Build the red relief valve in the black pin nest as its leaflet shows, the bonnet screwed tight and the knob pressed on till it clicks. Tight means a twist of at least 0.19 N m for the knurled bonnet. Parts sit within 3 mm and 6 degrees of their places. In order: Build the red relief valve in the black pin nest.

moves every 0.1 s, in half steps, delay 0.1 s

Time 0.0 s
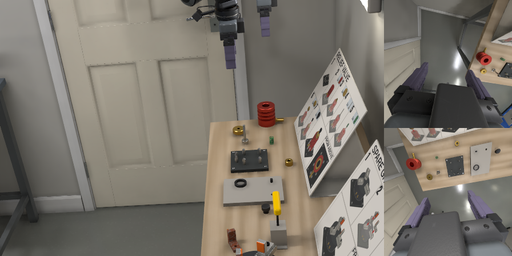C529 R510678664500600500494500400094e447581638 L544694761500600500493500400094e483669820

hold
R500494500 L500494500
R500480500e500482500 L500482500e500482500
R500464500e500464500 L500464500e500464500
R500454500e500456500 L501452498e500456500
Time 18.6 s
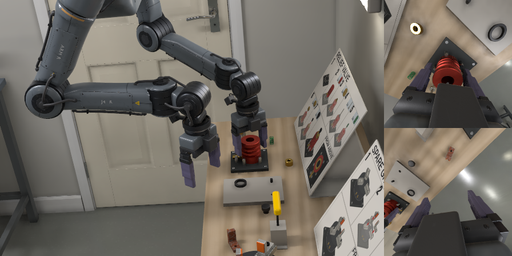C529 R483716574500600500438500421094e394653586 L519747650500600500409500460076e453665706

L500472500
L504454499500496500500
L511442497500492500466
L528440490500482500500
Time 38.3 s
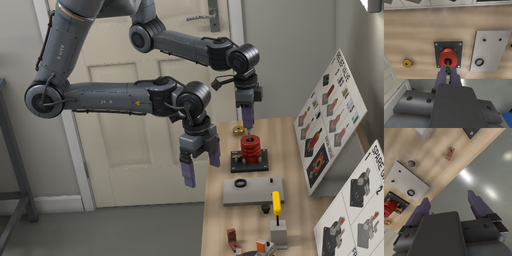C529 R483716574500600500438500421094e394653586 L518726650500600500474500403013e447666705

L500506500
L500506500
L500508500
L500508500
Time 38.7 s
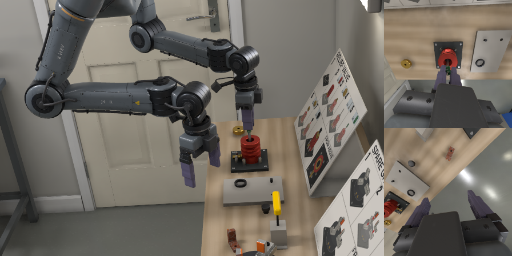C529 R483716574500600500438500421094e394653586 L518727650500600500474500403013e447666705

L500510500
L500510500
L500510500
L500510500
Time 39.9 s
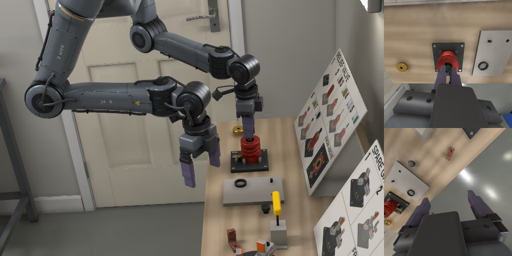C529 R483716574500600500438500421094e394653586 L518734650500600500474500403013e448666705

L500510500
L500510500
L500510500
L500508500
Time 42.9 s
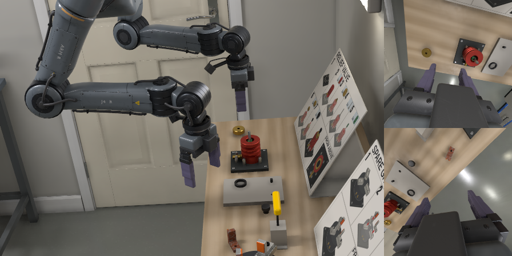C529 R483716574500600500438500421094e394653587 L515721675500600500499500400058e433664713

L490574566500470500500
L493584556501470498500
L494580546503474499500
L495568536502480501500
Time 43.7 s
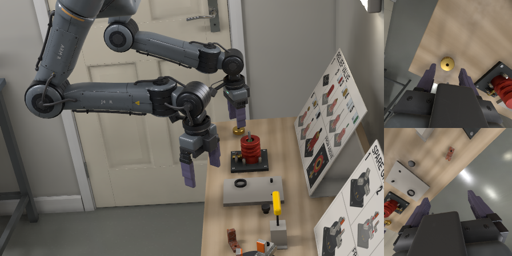C529 R483716574500600500438500421094e394653586 L511747695500600500532500405058e426663707

hold
hold
L500510500
L502520501
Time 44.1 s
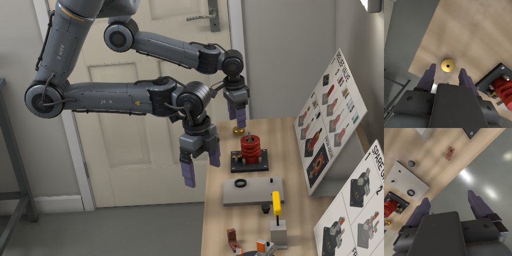C529 R483716574500600500438500421094e394653586 L511748696500600500533500406058e426663707

L502528501
L502532501500500500478
L502526501e514502502
L502518501e509502505
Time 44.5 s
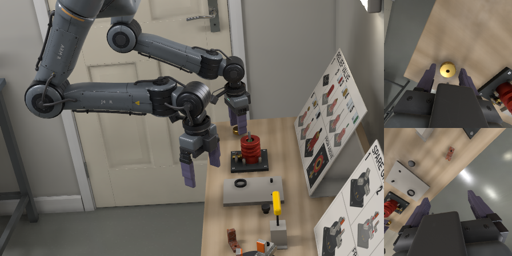C529 R483716574500600500438500421094e394653586 L512754696500600500533500406058e429664706

hold
hold
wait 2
L498500499500500500497
hold
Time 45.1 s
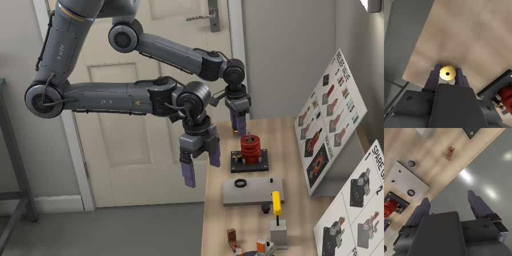C529 R483716574500600500438500421094e394653586 L512756696500600500533500406039e430664707

hold
hold
L502490494499498502500
L502478486500494500500
L505462470500484500500
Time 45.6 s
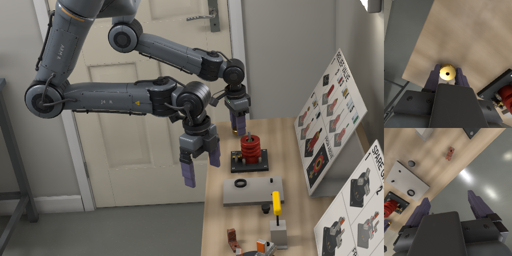C529 R483716574500600500438500421094e394653586 L512755695500600500534500406039e430664706

L506452456500476500500
L511448440500470500500
L511450432500466500500
L512450430500462500500
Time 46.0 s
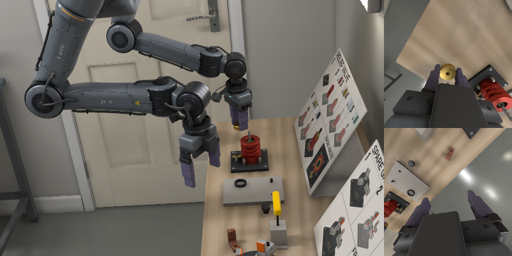C529 R483716574500600500438500421094e394653586 L513746686500600500549500413039e429664706

L510450430500462500500
L510450428500462500500
L510450428499462502500
L512450428499464502500
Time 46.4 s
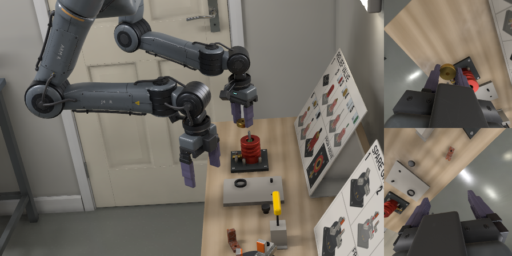C529 R483716574500600500438500421094e394653586 L515736672500600500569500428039e437665708

L512452428500464500500
L510460436500466500500
L506470447500472500500
L505484464500482500500
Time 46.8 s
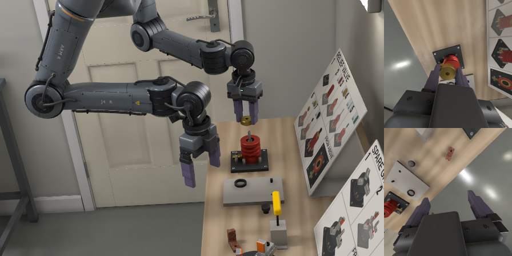C529 R483716574500600500438500421094e394653586 L518725655500600500588500453039e449666708

L505496478500490500500
L501500490
hold
L500498500497500501500
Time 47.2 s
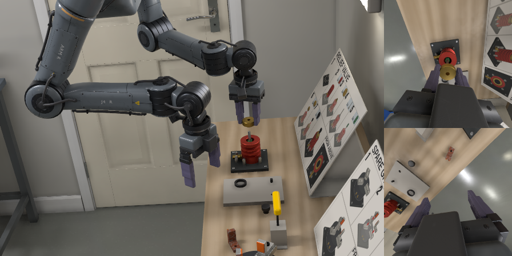C529 R483716574500600500438500421094e394653586 L519723650500600500592500461039e454665705

hold
L500500500500500500500
hold
hold
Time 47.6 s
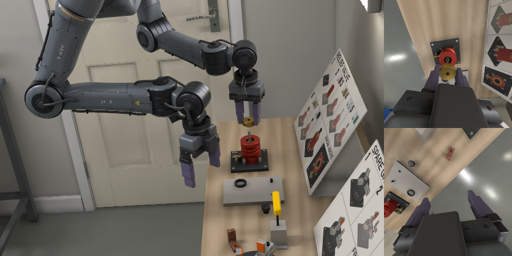C529 R483716574500600500438500421094e394653586 L519723650500600500592500462039e453665705

hold
L499504502
L499508502
L497510501
L497510501
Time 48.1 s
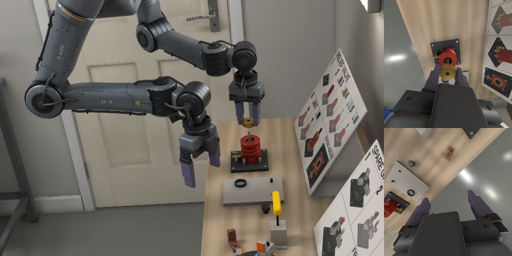C529 R483716574500600500438500421094e394653586 L519724650500600500592500462039e452665704

L497510501
L497510501501500498500
L500510500
L500510500
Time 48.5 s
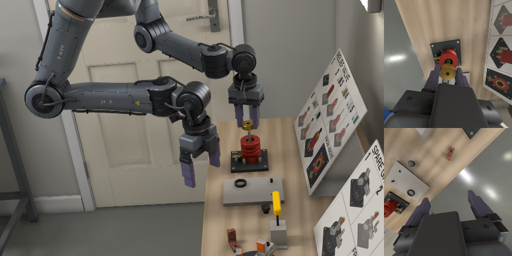C529 R483716574500600500438500421094e394653586 L518726650500600500592500461039e451665704

L500508500
L500510500
L500510500
L500510500
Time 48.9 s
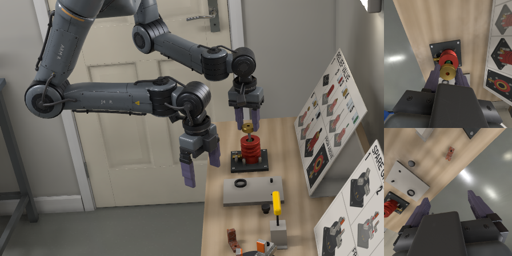C529 R483716574500600500438500421094e394653586 L518729650500600500592500461039e450665702

L500510500
L502510501
L503510499
L501510498
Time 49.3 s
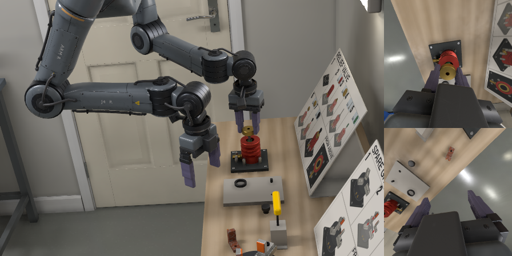C529 R483716574500600500438500421094e394653586 L518731650500600500592500461039e449665700

L500510500
L502508501
L502508501
L500510500
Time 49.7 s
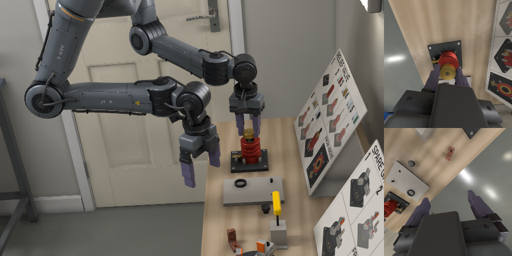C529 R483716574500600500438500421094e394653586 L518733650500600500592500461039e448665699

L500512500
L500510500
hold
hold
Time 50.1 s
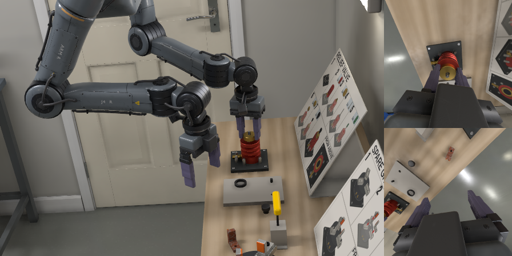C529 R483716574500600500438500421094e394653586 L518736650500600500592500461039e447665697

L500502500500522500500
L500502500500548500500
L500502500500572500500
L500502500502592501500
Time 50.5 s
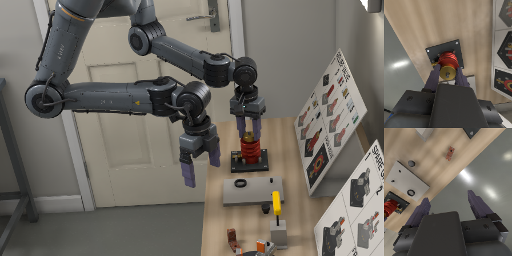C529 R483716574500600500438500421094e394653586 L519736650500600500584500446039e447665698

L500502500502604501500
L500502500500604500500
L500500500500604500500
L500500500500604500500
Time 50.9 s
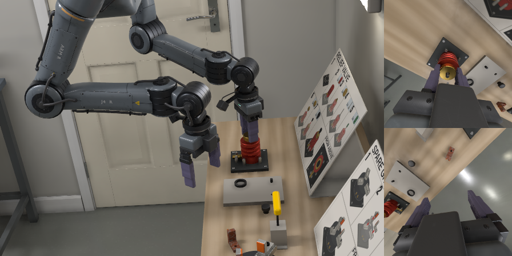C529 R483716574500600500438500421094e394653587 L519736650500600500535500406039e447666703

L500500500500604500500
L500500500502604501500
L500500500502604501500
L500500500500602500500
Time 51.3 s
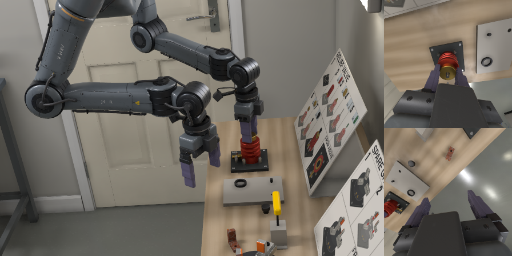C529 R483716574500600500438500421094e394653586 L518736650500600500449500414039e449666705

L500500500500602500500
L499500502502602501500
L499500502502604501500
L501500503500604500500
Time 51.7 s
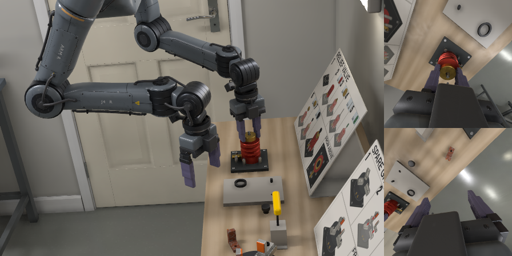C529 R483716574500600500438500421094e394653586 L518736649500600500403500475039e452665707

L501500503500602500500
L501500503502602501500
L501500503502602501500
L501500503500600500500e552490514
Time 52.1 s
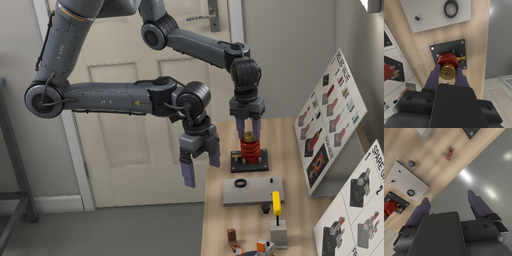C529 R483716574500600500438500421094e394653586 L518736650500600500414500552039e458665708

L501500503500584500500
L501500503500562500510
L501500503501538498500
L502500501503520499500
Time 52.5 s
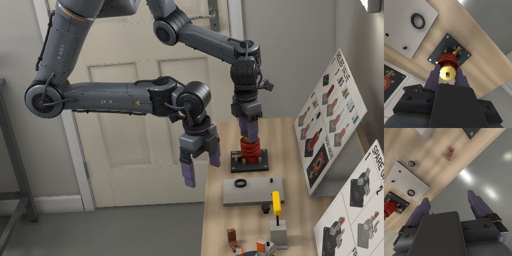C529 R483716574500600500438500421094e394653587 L518736650500600500462500592039e467663710

hold
hold
hold
hold
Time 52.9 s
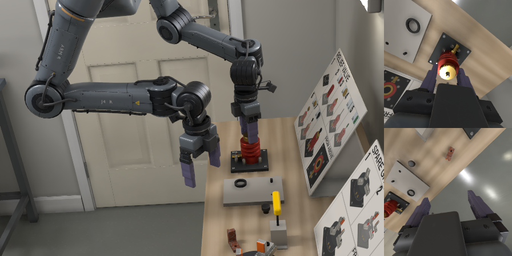C529 R483716574500600500438500421094e394653587 L518736650500600501471499596049e469662711

hold
hold
L500500500498480499500
L500500500498456499500
L498502499500432500500
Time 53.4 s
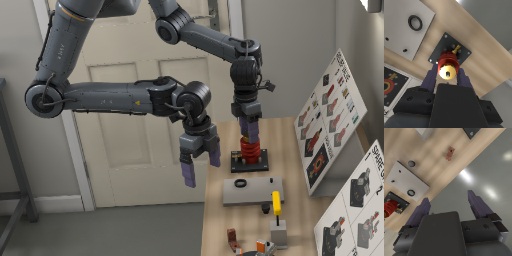C529 R483716574500600500438500421094e394653587 L518736650500600500460500592049e468663711

L501500498500412500500
L500500500500404500500
L499500502500402500500
L500500500501402498500
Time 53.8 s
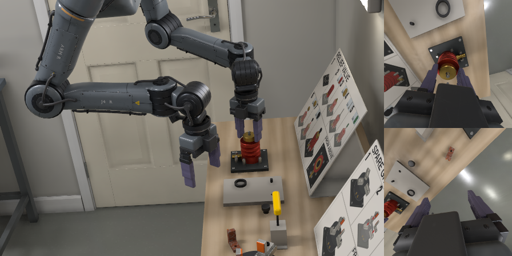C529 R483716574500600500438500421094e394653587 L518736650500600500412500548049e460664708

L500500500501402498500
L500500500500404500500
L500500500500404500500
L500500500501404498500
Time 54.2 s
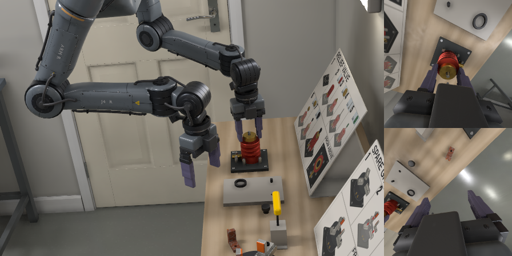C529 R483716574500600500438500421094e394653587 L518736650499600500403499475049e453665707

L500498500501404498500
L500500500501402498500
L501500498501404498500
L502500501500404500500
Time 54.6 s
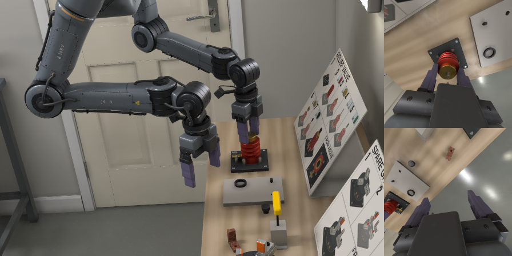C529 R483716574500600500438500421094e394653587 L518736650500600500446500416049e449666706

L499500502500404500500
L498500499500402500500
L501500498501402498500
L500500500501404498500
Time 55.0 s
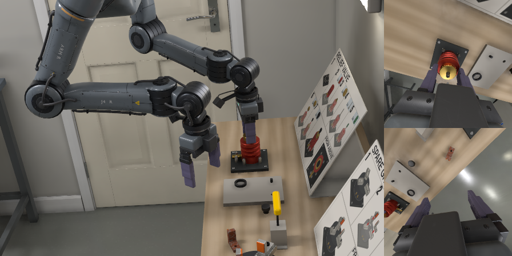C529 R483716574500600500438500421094e394653586 L518736650500600500509500400049e447666703

L500500500500408500500
L500500500500422500500
L502500501501440498484
L501500503501464498500
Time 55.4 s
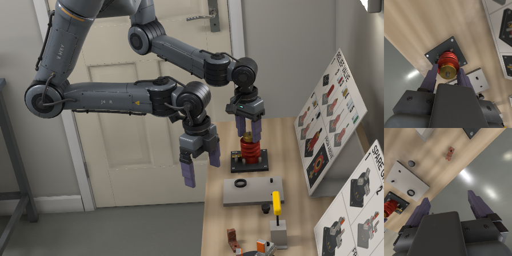C529 R483716574500600500438500421094e394653586 L518736650500600500574500432049e447665700

L500500500500482500500
L499500497500492500500
L498500499
hold
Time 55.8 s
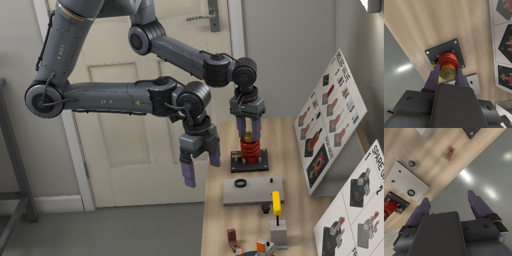C529 R483716574500600500438500421094e394653586 L518736650500600500582500443039e447665699

L498500499500500500493
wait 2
L500500500499524502504
L500500500499550502500
L500500500500574500500
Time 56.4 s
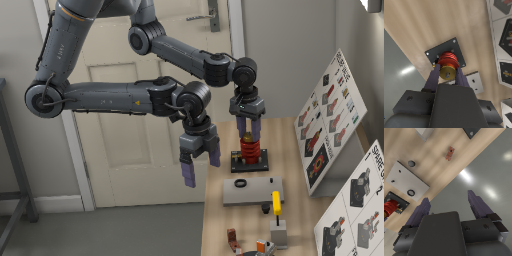C529 R483716574500600500438500421094e394653587 L518736650500600500575500433039e447665699

L500500500502594501500
L499500502502604501500
L499500502500604500500
L499500502500604500500
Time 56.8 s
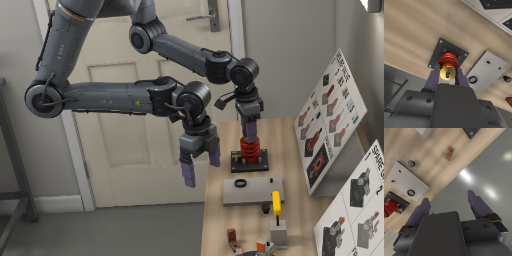C529 R483716574500600500438500421094e394653587 L518736650500600500513500401039e447666703

L499500502502606501500
L499500502502606501500
L499500502502606501500
L499500502502604501500
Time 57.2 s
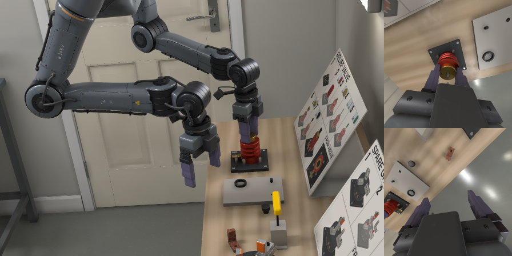C529 R483716574500600500438500421094e394653587 L518736649500600500437500422039e449666706

L501500503502604501500
L501500503502606501500
L501500503500606500500
L501500503500604500500
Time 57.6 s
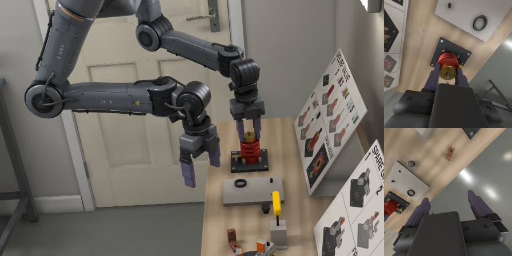C529 R483716574500600500438500421094e394653587 L518736649500600500400500492039e453665707

L501500503500604500500
L501500503502604501500
L503500503503606499500
L503500503500606500500
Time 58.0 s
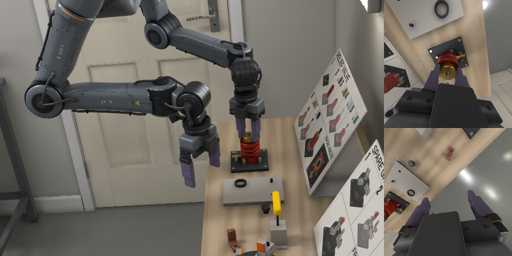C529 R483716574500600500438500421094e394653587 L518736650500600500424500565039e459665708

L503500503500604500500
L504500501500604500500
L504500501500606500500
L504500501500606500500
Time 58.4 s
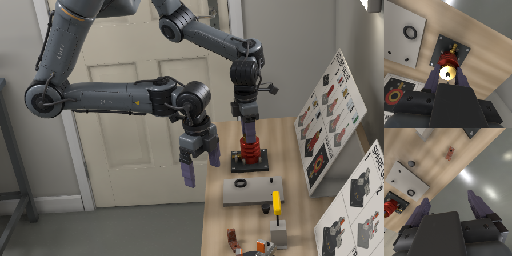C529 R483716574500600500438500421094e394653587 L518736650500600500495500600039e471662712

L502500501500604500500e555476519
L502500501500604500500
L502500501500604500500
L502500501500604500500e544474512
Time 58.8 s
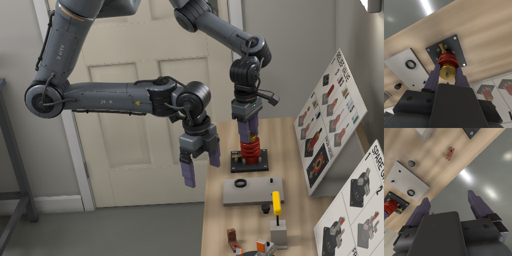C529 R483716574500600500438500421094e394653586 L518736650500600500568500573039e484656716

L502500501500602500500
L502500501500586500500
L502500501500564500515
L500500500500540500510
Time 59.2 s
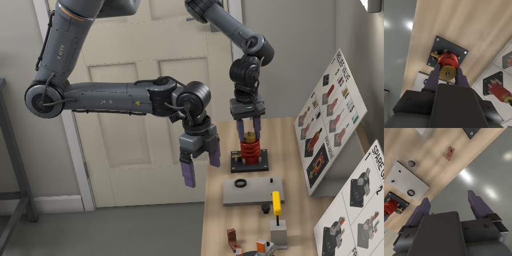C529 R483716574500600500438500421094e394653586 L518736650500600500599500512039e493651718

L500500500500520500500
L500500500500508500500
hold
hold
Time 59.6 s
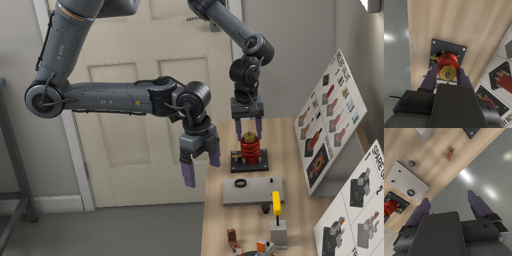C529 R483716574500600500438500421094e394653586 L518736650500600500600500497049e495649719

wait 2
L500500500500478500500
L500500500500452500500e478516497
L500500500500428500500
L500500500500408500500
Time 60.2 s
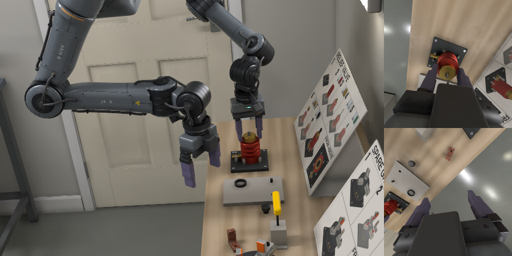C529 R483716574500600500438500421094e394653586 L518736650500600500600500509049e493650718

L500500500501400498500e457526489
L500502500501398498500
L498502499500396500500
L500500500500396500500
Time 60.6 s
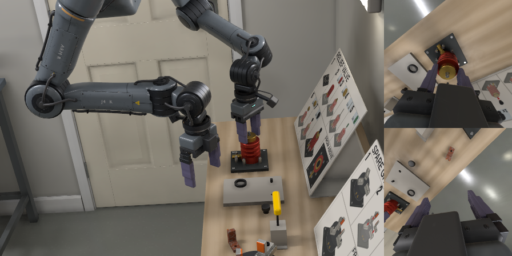C529 R483716574500600500438500421094e394653586 L518737650500600500564500577049e484656717

L501500498500398500500e445526481
L500500500501398498500
L498500499501398498500
L500500500500398500500
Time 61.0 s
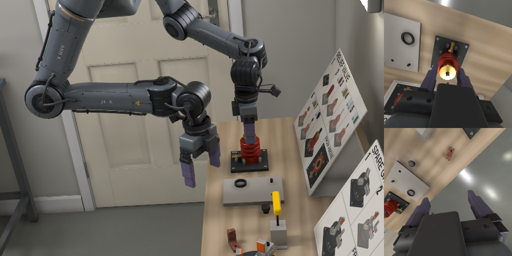C529 R483716574500600500438500421094e394653586 L518737650500600500500500600049e473661713

L502500501500398500500
L500500500501398498500
L500498500501398498500
L500498500500398500500
